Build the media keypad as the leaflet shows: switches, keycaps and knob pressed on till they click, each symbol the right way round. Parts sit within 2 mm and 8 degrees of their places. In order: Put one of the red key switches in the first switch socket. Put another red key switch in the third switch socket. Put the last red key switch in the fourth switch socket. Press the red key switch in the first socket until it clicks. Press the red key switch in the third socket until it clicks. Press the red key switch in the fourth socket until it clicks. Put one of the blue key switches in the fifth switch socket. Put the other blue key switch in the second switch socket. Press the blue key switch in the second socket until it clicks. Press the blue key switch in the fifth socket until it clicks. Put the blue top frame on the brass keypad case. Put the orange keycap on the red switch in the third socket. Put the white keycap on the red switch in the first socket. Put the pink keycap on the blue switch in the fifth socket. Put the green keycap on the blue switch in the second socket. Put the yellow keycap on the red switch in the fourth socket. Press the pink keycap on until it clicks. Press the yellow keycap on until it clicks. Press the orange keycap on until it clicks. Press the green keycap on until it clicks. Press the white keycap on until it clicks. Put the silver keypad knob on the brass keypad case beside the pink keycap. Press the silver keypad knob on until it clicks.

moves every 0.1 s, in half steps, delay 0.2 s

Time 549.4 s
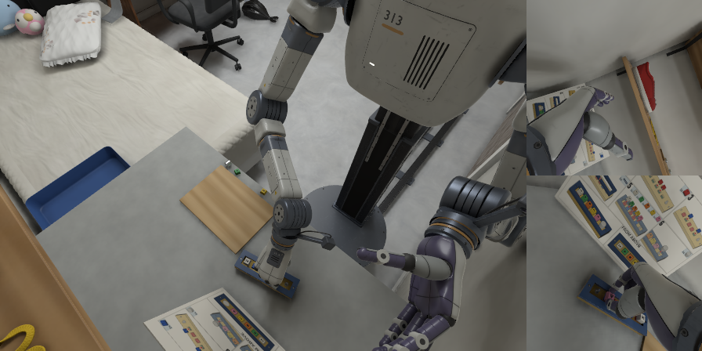C558 R504704296500600499454499411003t515533624i517558626m507545562r490543556l478542551e498650400 L533595263403486482486474595096t515512623i521394624m504394625r487393622l472396602e630655316

Rt503514496
hold
hold
hold
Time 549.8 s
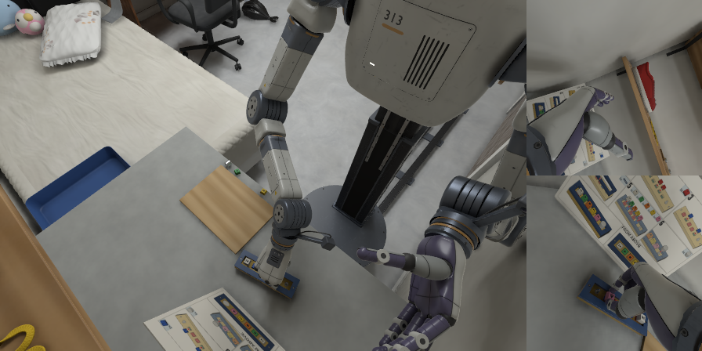C558 R504704296500600499454499411003t515534624i517558626m507545562r490543556l478542551e498651399 L533595263403486482486474595096t515512623i521394624m504394625r487393622l472396602e630655316

R500500500
Rt502510497i501489496
Rt501503499i500496499
Rt500499500i500501500
Rt500497500i500503500
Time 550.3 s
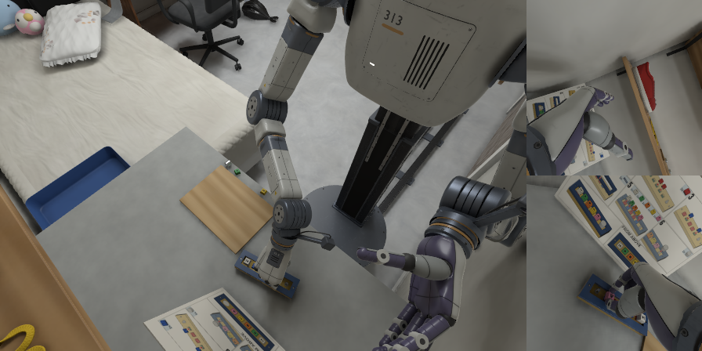C558 R504704296500600499454499411003t515533624i517558626m507545562r490543556l478542551e498651400 L533595263403486482486474595096t515512623i521394624m504394625r487393622l472396602e630655316

Rt500495500i500505500
Rt500494500i499507499m500499505r500500503l501498502
Rt500498500i499505499m500499506r500499504l500499503
Rm500500506r500498507l500498506
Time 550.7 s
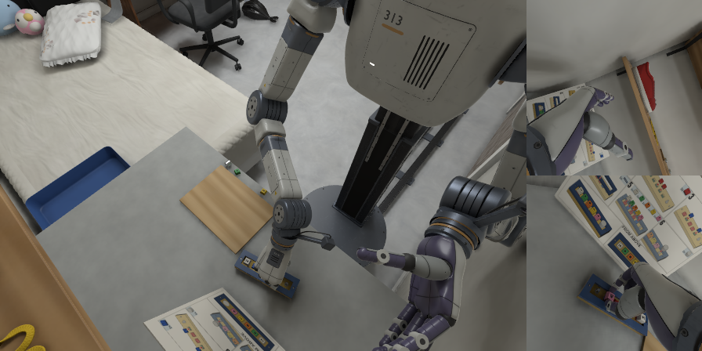C558 R504704296500600500454499411008t515530624i517562626m507545562r490543556l478542551e498651400 L533595263403486482486474595096t515512623i521394624m504394625r487393622l472396602e630655316

R500496500i499500500m499501504r500499504l500499504
R500488500i499499500m500500502r500501503e490494497
R500476500i499500500m500498505r500499503l501499503
R499460504500502500500r500499503
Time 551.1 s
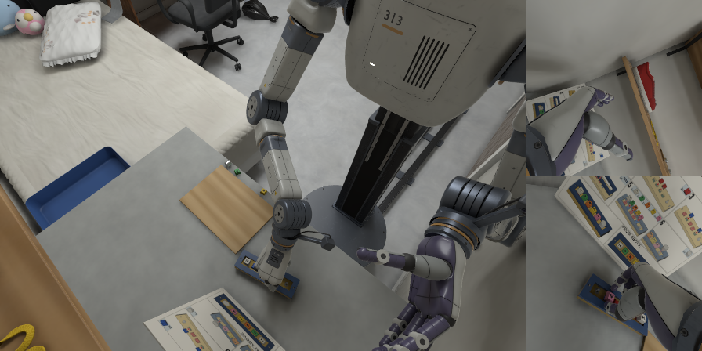C558 R504704296500600500454500411013t515528624i516567625m507545569r490541563l478540557e498651400 L533595263403486482486474595096t515512623i521394624m504394625r487393622l472396602e630655316

R497448510500506500500t500499500l500500502
R491454522500514500500m500501501
R487472536500524500500
R485492552502534501500
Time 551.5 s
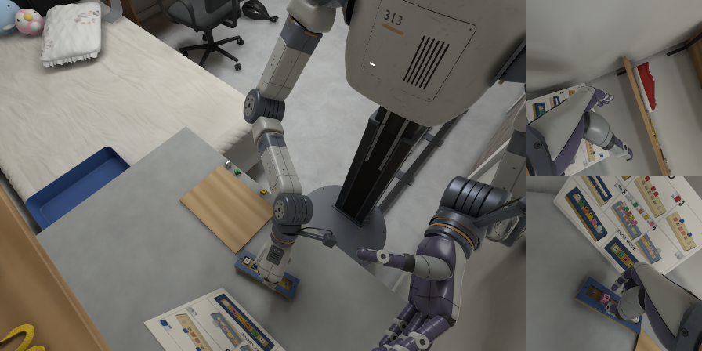C558 R504698296500600499452499412012t515528624i515567625m507543574r490540566l479539559e496649400 L533595263403486482486474595096t515512623i521394624m504394625r487393622l472396602e630655316

R482496555500540500500
R481500559500542500500
R480500561500542500500
R480502561502542501500e517510534
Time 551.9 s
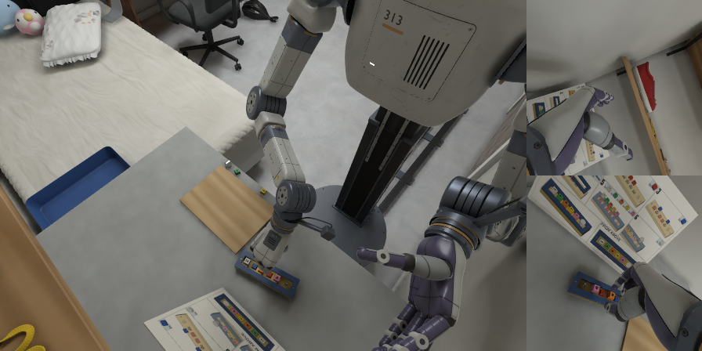C558 R501694305500600499436499423013t515527624i515567625m507544574r490540566l478539560e499652406 L533595263403486482486474595096t515512623i521394624m504394625r487393622l472396602e630655316

R478500560502542501500e516508530
R479500558502542501500e517508528
R481500559500542500500
R480502561500542500500
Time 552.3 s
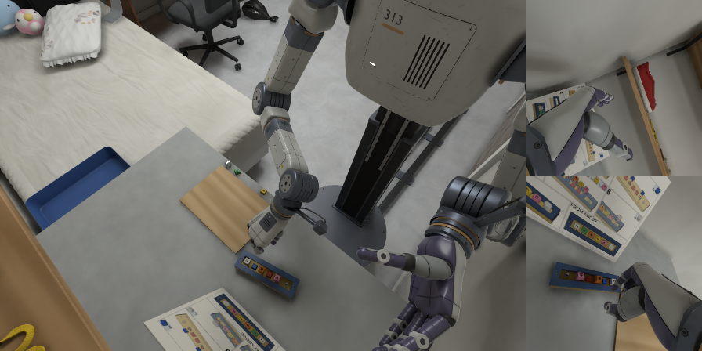C558 R497694316500600499418499443013t515527624i515567625m507544574r490540566l478539560e502654413 L533595263403486482486474596096t515512623i521394624m504394625r487393622l472396602e630655316

R480500561500542500500
R480500561502542501500
R481500559502542501500
R479502558502542501500
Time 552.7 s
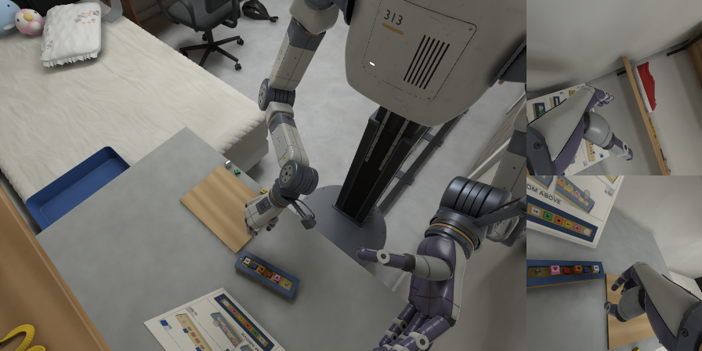C558 R493694327500600499405500468013t515527624i515567625m507544574r490540566l478539560e506656419 L533595263403486482486474595096t515512623i521394624m504394625r487393622l472396602e630655316

R479502558500542500500e515504521
R481500559500542500500
R480500561502542501500
R481500559502542501500
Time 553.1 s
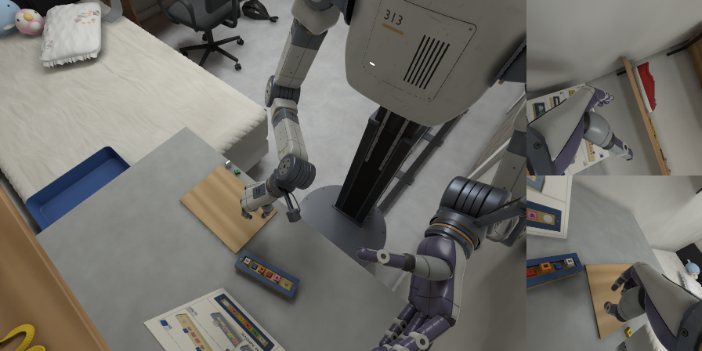C558 R490694339500600500400500495013t515527624i515567625m507544574r490540566l478539560e511657423 L533595263403486482486474595096t515512623i521394624m504394625r487393622l472396602e630655316

R481500559502542501500
R479500558500542500500
R478500560500542500500e530504517
R478500560500542500500e542506512
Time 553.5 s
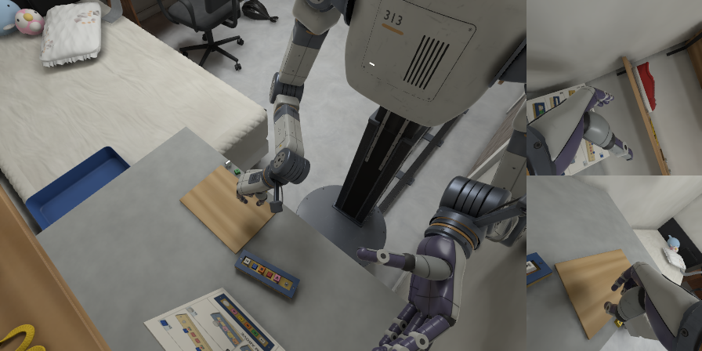C558 R486694350500600500402500522013t515527624i515567625m507544574r490540566l478539560e514658427 L533595263403486482486474595096t515512623i521394624m504394625r487393622l472396602e630655316

R480500561502542501500e543506510
R481500559502542501500e530502511
R481500559500542500500e522500511
R479500558500540500500e527502506
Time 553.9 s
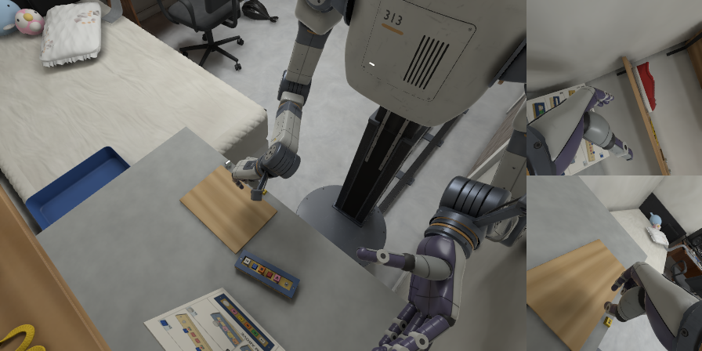C558 R482694361500600500412500548013t515527624i515567625m507544574r490540566l478539560e521658430 L533595263403486482486474596096t515512623i521394624m504394625r487393622l472396602e630655316

R479502558500540500500e545506496
R479500558502542501500e558506486
R481500559502542501500e558506479
R481506559502540501500e547504480
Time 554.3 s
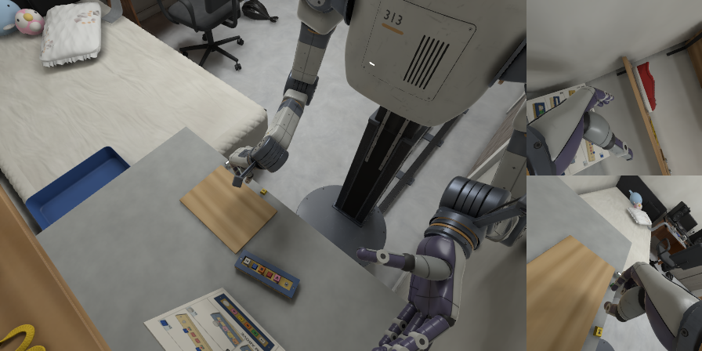C558 R478694372500600500428500569013t515527624i515567625m507544574r490540566l478539560e527659431 L533595263403486482486474595096t515512623i521394624m504394625r487393622l472396602e630655316

R481514557500538500500e536502485
R484528547500532500500e521500492
R488540534500524500500e503498503
R494546519502514501500e498500508
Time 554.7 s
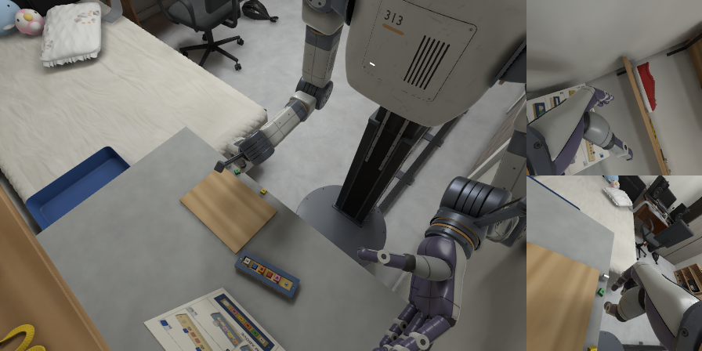C558 R474695384500600500449500586013t515527624i515567625m507544574r490540566l478539560e536660428 L533595263403486482486474595096t515512623i521394624m504394625r487393622l472396602e630655316

R497540510e498500506
R499528502500502500500e502500501
R500516500
hold
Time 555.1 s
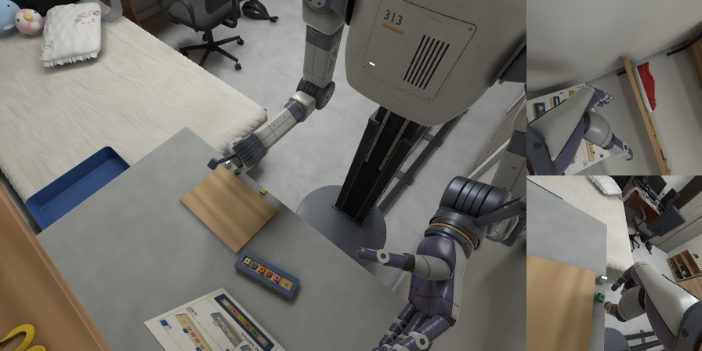C558 R473703388500600500459500591013t515527624i515567625m507544574r490540566l478539560e537660428 L533595263403486482486474595096t515512623i521394624m504394625r487393622l472396602e630655316

R500502500
hold
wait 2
R495508496
R489516495
